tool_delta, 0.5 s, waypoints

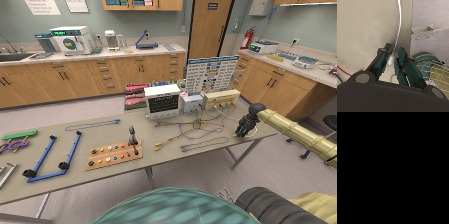R 535 678 516, -2 100 0, -13 0 -99, 21. Base. Head -16 42. Camera 1515, 0 67 74, 100 0 0

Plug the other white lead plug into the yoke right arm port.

R501499523500500500500 B500500500 E501500
